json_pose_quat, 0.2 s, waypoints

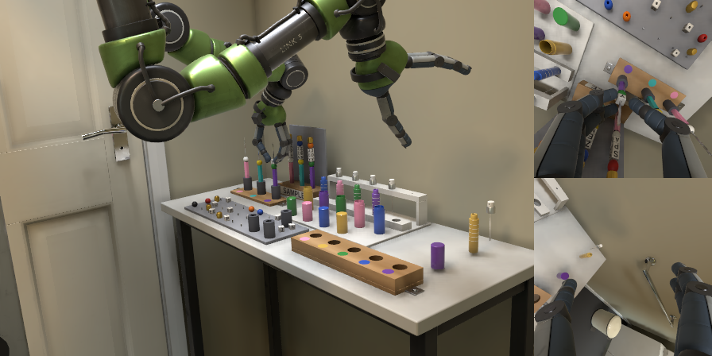R 578 -349 300, 78 -24 -58, 47 -39 79, 126, tips 0 -75 146, 12 74 147, -12 74 147. L 654 227 122, 1 -1 -100, -39 92 -2, 14, tips 0 16 145, 12 -16 146, -12 -14 146. Base. Camera -174 -952 416, 55 80 -24, 81 -58 -7
{"right": {"position": [0.578, -0.349, 0.300], "rotation": [0.334, 0.771, 0.440, 0.317], "gripper": 0.126, "thumb": [0.000, -0.075, 0.146], "index": [0.012, 0.074, 0.147], "middle": [-0.012, 0.074, 0.147]}, "left": {"position": [0.654, 0.227, 0.122], "rotation": [0.002, -0.199, 0.980, -0.007], "gripper": 0.014, "thumb": [0.000, 0.016, 0.145], "index": [0.012, -0.016, 0.146], "middle": [-0.012, -0.014, 0.146]}, "base": [0.000, 0.000, 0.000]}

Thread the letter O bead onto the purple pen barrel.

{"right": {"position": [0.578, -0.348, 0.300]}, "left": {"position": [0.646, 0.218, 0.172], "gripper": 0.015, "middle": [-0.012, -0.015, 0.146]}}
